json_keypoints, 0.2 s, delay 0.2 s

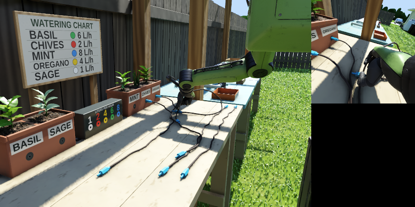R 385 -584 29, 34 -16 -93, -24 -97 8, 16, tips 17 26 107, 17 69 107, 5 43 75, -10 40 66. Base. Camera 157 574 370, 28 -92 -26, -96 -29 0
{"arm": {"points": [344.5, -565.3, 140.7, 389.2, -567.3, 28.0, 380.7, -601.6, 30.7], "thumb": [17.3, 25.6, 106.5], "index": [17.3, 68.8, 107.4], "middle": [5.4, 43.5, 74.9], "ring": [-10.2, 40.3, 66.0]}, "base": [0.0, 0.0, 0.000]}

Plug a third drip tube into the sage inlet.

{"arm": {"points": [345.1, -561.0, 125.0, 391.6, -558.3, 12.9, 383.4, -593.2, 14.5], "thumb": [17.2, 24.9, 105.8], "index": [16.3, 68.8, 107.4], "middle": [6.3, 43.5, 73.9], "ring": [-10.2, 40.3, 66.3]}, "base": [0.1, 0.0, 0.000]}
